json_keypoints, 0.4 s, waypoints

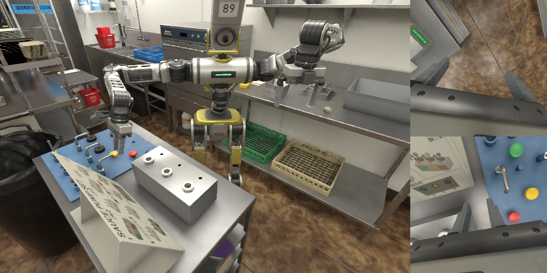R 397 -452 156, 20 -21 -96, -74 -68 -1, 32. L 452 199 372, 0 0 -100, 0 100 0, 110. Base. Camera 1055 -130 646, -83 4 -55, 5 100 0
{"right": {"points": [373.5, -427.0, 271.4, 416.3, -434.2, 156.6, 378.1, -469.3, 156.2]}, "left": {"points": [452.0, 199.0, 492.1, 451.9, 263.8, 372.0, 452.0, 133.8, 372.2]}, "base": [0.0, 0.0, 0.000]}

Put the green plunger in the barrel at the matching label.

{"right": {"points": [335.2, -583.0, 257.4, 379.6, -595.9, 143.7, 339.2, -628.5, 143.5]}, "left": {"points": [452.0, 198.8, 492.2, 451.9, 263.7, 372.1, 452.0, 133.7, 372.2]}}
